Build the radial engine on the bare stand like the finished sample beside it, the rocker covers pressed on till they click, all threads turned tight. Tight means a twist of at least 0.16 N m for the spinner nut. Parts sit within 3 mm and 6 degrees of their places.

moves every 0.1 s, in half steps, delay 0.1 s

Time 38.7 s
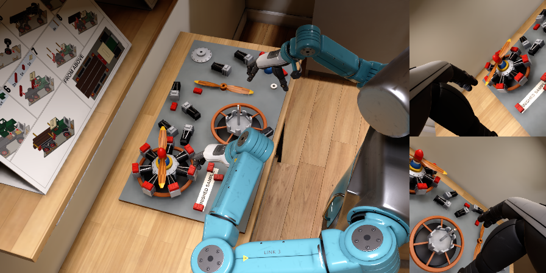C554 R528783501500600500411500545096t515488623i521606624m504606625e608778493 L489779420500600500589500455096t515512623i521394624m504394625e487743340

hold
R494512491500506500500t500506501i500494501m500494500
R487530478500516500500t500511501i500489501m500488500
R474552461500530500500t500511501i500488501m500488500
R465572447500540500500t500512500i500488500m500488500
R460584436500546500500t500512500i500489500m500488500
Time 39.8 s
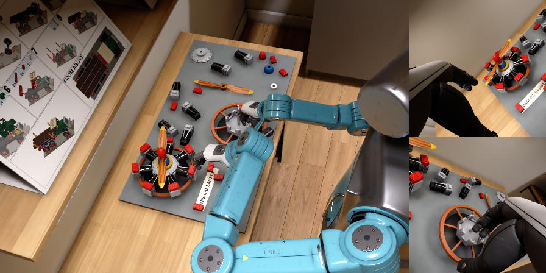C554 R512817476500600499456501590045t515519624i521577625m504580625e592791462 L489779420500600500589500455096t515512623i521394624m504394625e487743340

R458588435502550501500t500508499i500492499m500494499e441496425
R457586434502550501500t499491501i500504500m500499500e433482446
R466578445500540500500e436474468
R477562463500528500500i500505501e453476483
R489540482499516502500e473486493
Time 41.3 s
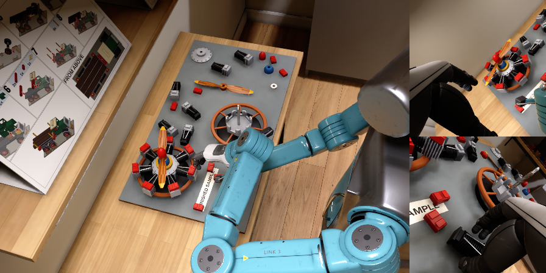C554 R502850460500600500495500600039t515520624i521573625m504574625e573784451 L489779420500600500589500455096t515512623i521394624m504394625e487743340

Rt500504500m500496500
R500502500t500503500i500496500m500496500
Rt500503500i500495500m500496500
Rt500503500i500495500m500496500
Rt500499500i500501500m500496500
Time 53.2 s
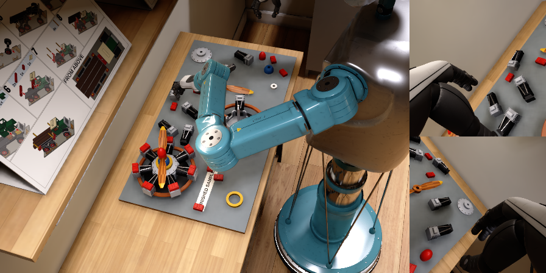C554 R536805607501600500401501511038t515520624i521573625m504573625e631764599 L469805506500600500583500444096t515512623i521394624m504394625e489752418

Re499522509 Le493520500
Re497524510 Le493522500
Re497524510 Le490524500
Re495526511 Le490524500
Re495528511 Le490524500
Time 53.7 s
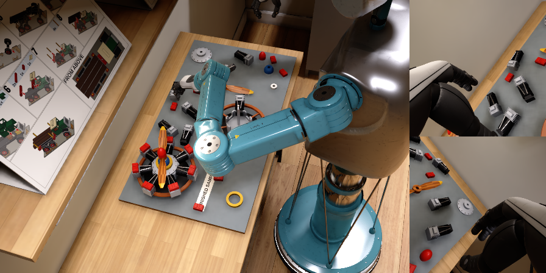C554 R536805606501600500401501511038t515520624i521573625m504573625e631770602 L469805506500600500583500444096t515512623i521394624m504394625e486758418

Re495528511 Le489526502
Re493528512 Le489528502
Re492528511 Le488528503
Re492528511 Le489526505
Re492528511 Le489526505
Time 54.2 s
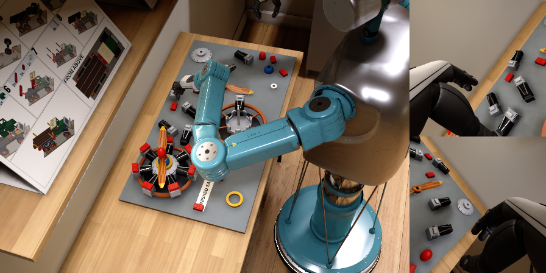C554 R536805606501600500401501511038t515520624i521573625m504573625e629778605 L468805506500600500583500444096t515512623i521394624m504394625e483765418

Re489528512 Le489526505
Re489528512 Le488526506
Re489528512 Le488526506
Re486528512 Le487526508
Re486530512 Le487526508
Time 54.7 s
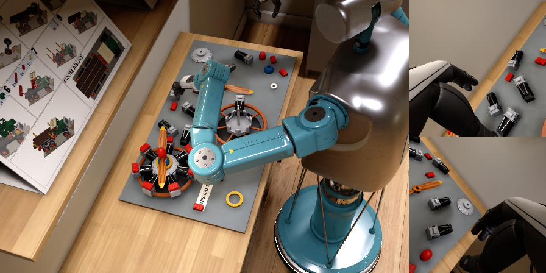C554 R536805606501600500401501511038t515520624i521573625m504573625e626785608 L469805506500600500583500444096t515512623i521394624m504394625e480771420

Re485530511 Le487526508
Re485528511 Le489526509
Re485526511 Le487524511
Re483526513 Le487524511
Re483528513 Le486524512
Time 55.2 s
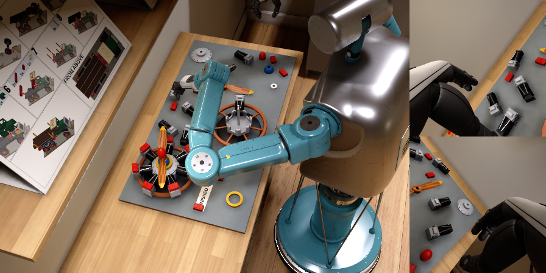C554 R536805606501600500401500511038t515520624i521573625m504573625e622792611 L469805506500600500583500444096t515512623i521394624m504394625e477778422

Re481528513 Le486526512
Re479528512 L500500500e486526512
Re482524511 Le486522512
R500502500e484520508 Le490518510
Re487516508 Le491514509
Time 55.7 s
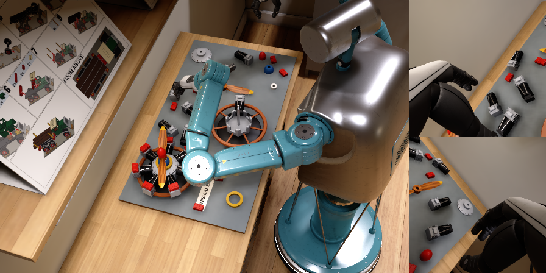C554 R536805607501600500401501511038t515520624i521573625m504573625e618799614 L468805506500600500583500444096t515512623i521394624m504394625e474784425

Re488514506 Le492512507
L500504500
Re492508504 Le495508506
R500502500
L499504502
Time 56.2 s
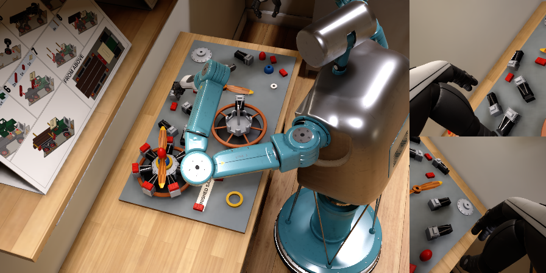C554 R536805606501600500401501511038t515520624i521573625m504573625e616801615 L469805506500600500583500444096t515512623i521394624m504394625e473786426

L499500502
hold
hold
hold
hold
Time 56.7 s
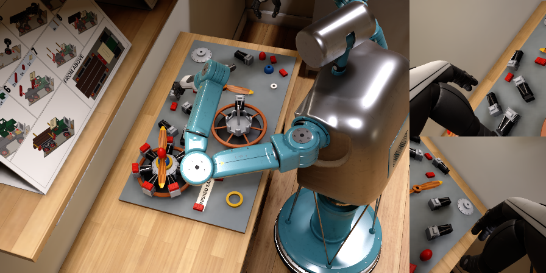C554 R536805607501600500401501511038t515520624i521573625m504573625e615802615 L469805506500600500583500444096t515512623i521394624m504394625e472787427

R485524494500480500500t501498500i500502500m500502500
R465550490500458500500t501497500i500503500m500503500
R445578484500436500500
R433596480500420500500t500498500
R428606477499412502500
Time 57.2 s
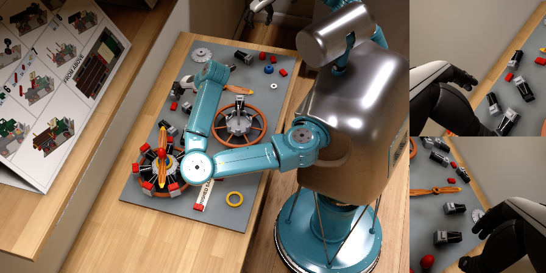C554 R526820603501600500405501469043t515518624i521576625m504576625e608809613 L469805506500600500583500444096t515512623i521394624m504394625e472787427

R429602478499414502500
R446588483502432501500
R464566488502454501500
R484536495502476501500
hold
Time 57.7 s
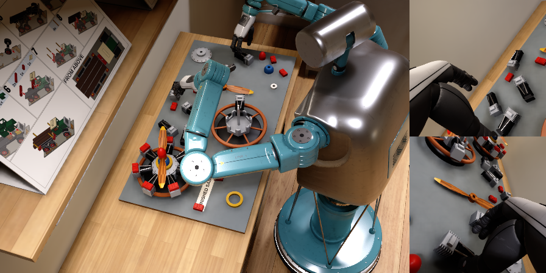C554 R514840599500600500434500425044t515517624i521576625m504576625e592816607 L469805506500600500583500444096t515512623i521394624m504394625e472787427

R500500500
hold
hold
R499520502
R499540502
R499548502499500502500
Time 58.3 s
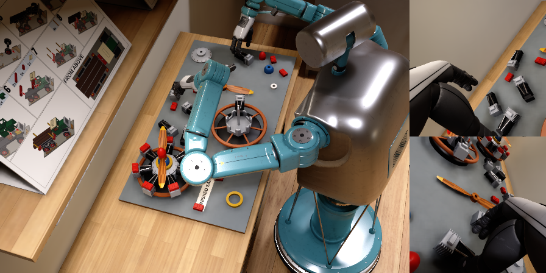C554 R514841600500600500434500425044t515517624i521576625m504576625e592816607 L469805506500600500583500444096t515512623i521394624m504394625e472787427

R499540502t500503500i500497500m500497500
R500528500t500505500i500495500m500495500
R500516500i500495500
Rt500504500i500495500m500495500
R500502500t500504500i500495500m500495500
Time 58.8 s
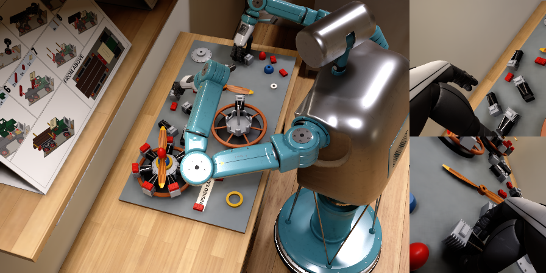C554 R513850600500600500434499425035t515522624i521571625m504572625e593820605 L469805506500600500583500444096t515512623i521394624m504394625e472787427

Ri500495500m500495500
Rt500504500i500495500m500495500
Rt500503499i500498499m500499499
Rt500511498i500494498m500498499
Rt501518495i500490497m501496498
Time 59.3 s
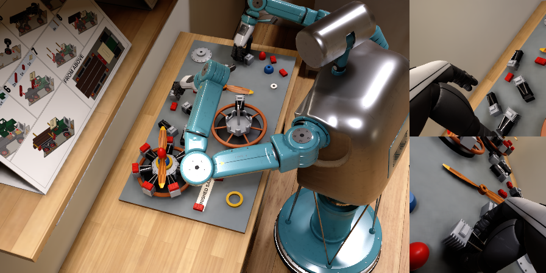C554 R513850600500600500434499425029t515524624i521567625m504568625e593820605 L469805506500600500583500444096t515512623i521394624m504394625e472787427

Rt501520495i500488497m501494498
Rt502519495i499487497m500493498
R500486497500498500500
R501462491500496500500i499487496
R502442467500486500500
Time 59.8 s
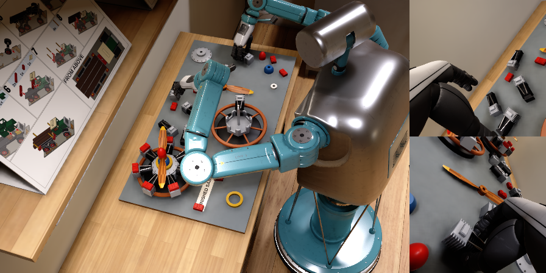C554 R513847599500600500435499424027t515525624i521567625m504567625e593819606 L469805506500600500583500444096t515512623i521394624m504394625e472787427

R505436429500468500500
R507442399501454498500
R508450384501448498500
R509458380498446499500
R508466377498444499500e441488479
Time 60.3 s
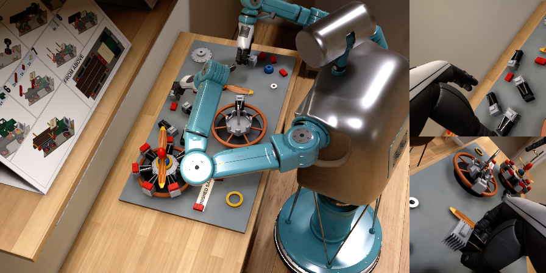C554 R515833574500600500469500405027t515525624i521566625m504567625e582816603 L469805506500600500583500444096t515512623i521394624m504394625e472787427

R508470377500442500500e439476478
R509474375500442500500e439466475
R511478374498444499500e433468463
R509484373498444499500e429466455
R508492374497444500500e429458451
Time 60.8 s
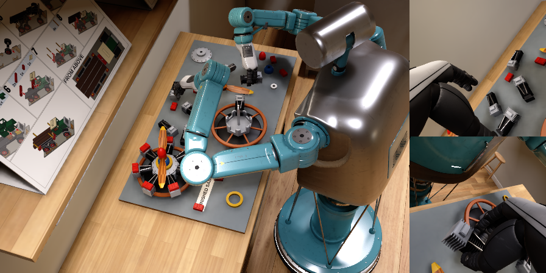C554 R518827541500600501521501402027t515525624i521566625m504567625e565808594 L469805506500600500583500444096t515512623i521394624m504394625e472787427

R507500376497444500500e433446446
R508516397498452499500e444466444
R504536434500470500500e467498456
R504538468499486502500
hold
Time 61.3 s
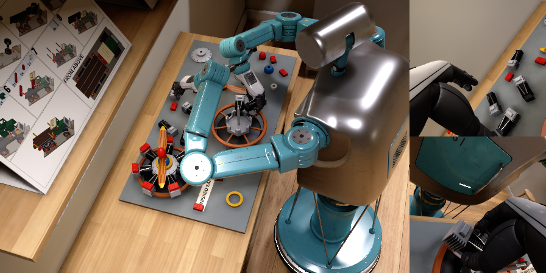C554 R519832519500600500553500415027t515525624i521566625m504567625e553803583 L468805506500600500583500444096t515512623i521394624m504394625e472787427

R500504497
hold
R500500500
R502500501501500498500
R499502502502498494500
R497506500503498492500
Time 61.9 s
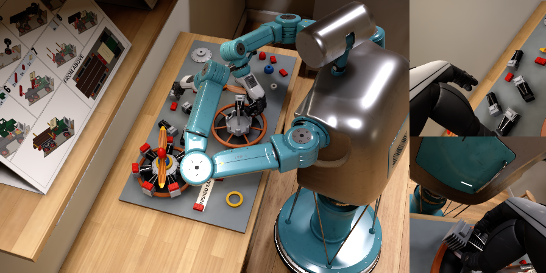C554 R520832519500600500554500416027t515525624i521566625m504567625e553803582 L469805506500600500583500444096t515512623i521394624m504394625e472787427

R498510499
R500512500501500498500
R500512500501500498500
R500510500502500497500
R500510500504500495500
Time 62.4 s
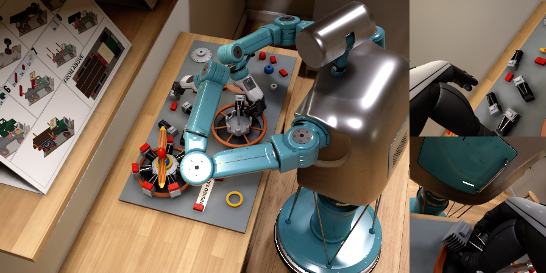C554 R519835519504600502554499416027t515525624i521566625m504567625e552804581 L469805506500600500583500444096t515512623i521394624m504394625e472787427

R500512500
R500512500502500497500
R500512500
R500512500500500500500
R499512502498500503500
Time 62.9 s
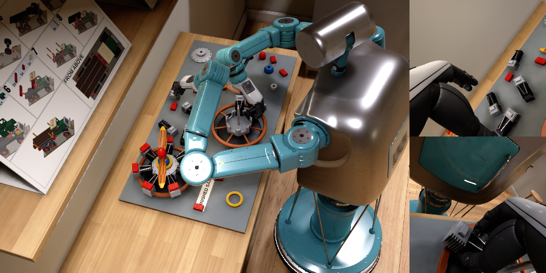C554 R519838518507600504555500416027t515525624i521566625m504567625e552805580 L469805506500600500583500444096t515512623i521394624m504394625e472787427

R500510503
hold
R500502500
hold
hold
R500498500t501513497i500492498m500496499 L490500503500516500500t500497501i500503501m500504500
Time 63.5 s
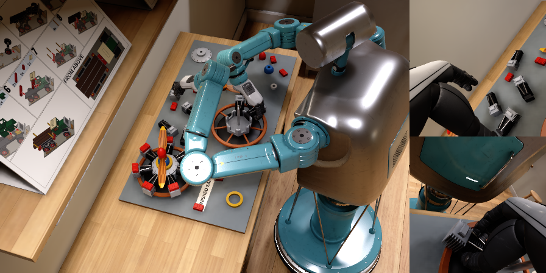C554 R519840519505600503555499416027t515525624i521566625m504567625e552806580 L469805506500600500583500444096t515512623i521394624m504394625e472787427

Rt500503500i500498500m500499500 L478502506500536500500t500491501i500509501m500509500
R500498500t500499500i500501500m500501500 L464514508500558500500t500488501i500511501m500512500
R500498500t500499500i500501500m500501500 L456526510500576500500t500488500i500512500m500512500
Rt500498500i500502500m500502500 L452536512500584500500t500489500i500511500m500512500
R500496500t500498500i500502500m500503500 L449542512500586500500t500488500i500511500m500512500
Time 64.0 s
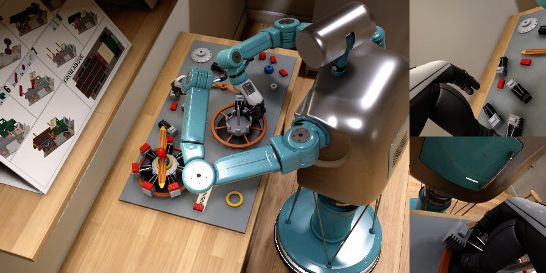C554 R519839519505600503554499416031t515523624i521568626m503569625e552806580 L461809508500600499548499412076t515499624i521408626m504408625e474792421

R500488500t500496500i500504500m500504500 L448548514500586500500t500486500i500511500m500512500
R500480500t500498500 L449550515502588501500t500488500i500511500m500512500
R500464503i500503500 L451554513502588501500t500494500i500503500m500502500
R503452510500506500500e500460517 L451560513502586501500t501478496i500514498m500507499
R512448534499522502500m501501500e524454552 L455564511500578503500t500499500i500503500m500502500
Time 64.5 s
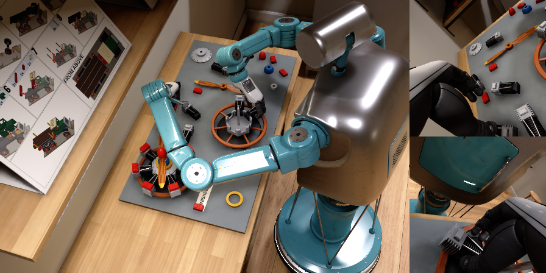C554 R519834519505600503554499416038t515520624i521573626m503573625e552801581 L448822511501600500472500404046t515483624i521422626m504422625e472798435

R522454561499536502500e552466578 L457566511500572503500t500490498i500509499m500507499
R531456580499548502500 L467562508499556502500t499508501i500496500m500500501
R534456592499556502500 L480560503499534502500i500497500m500499500
R538454600499560502500e605496584 L490546500499516504500
R539456603499562502500e614494574 L496524499
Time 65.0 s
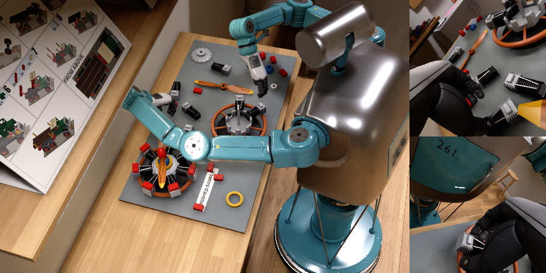C554 R525822535504600501523500403039t515520624i521573626m504574626e566796599 L440837514501600500431501428037t515478624i521427625m504426625e472798453

R539460603500562503500e620486563 L497504500499500502500
R539460603500562503500e621478551 L500498500
R539460603502562501500e618478539
R539460603502560501500e619476527
R535466590502554501500
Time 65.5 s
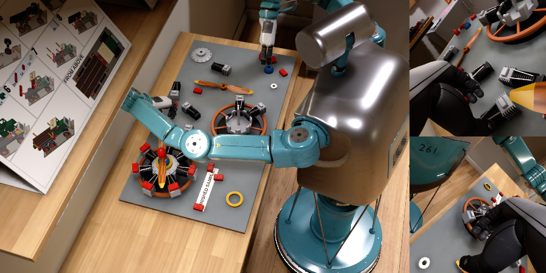C554 R536810564501600499462500408039t515520624i521573626m504574626e604791616 L439840514500600500430500429040t515481624i521426625m504425625e473799454

R528474570500544500500 L500500500
R517484545500528500500
hold
R501498506
hold
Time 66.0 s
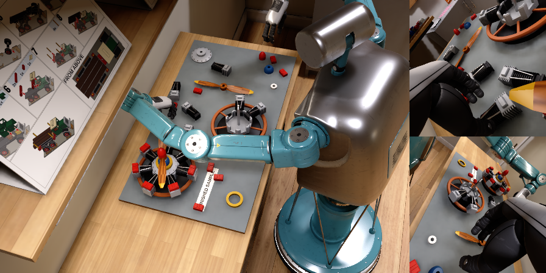C554 R542805577500600499438499422039t515520624i521573626m504574626e615789617 L439840513500600500430500429040t515481624i521426625m504425625e473799454

hold
L500520500500502500500
L500538500500504500500
L500546500
L500538500t500497500i500502500m500502500
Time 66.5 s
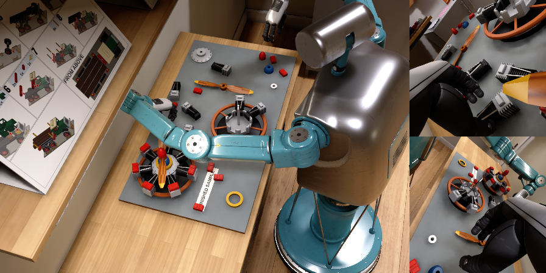C554 R541805578500600499438499421039t515520624i521573626m504574626e615789617 L439845514500600500428500430040t515481624i521426625m504425625e473801455

L500526500t500495500i500504500m500504500
L500516500m500504500
L500508500t500496500i500504500m500504500
Lt500497500i500504500m500504500
Lt500497500i500504500m500504500
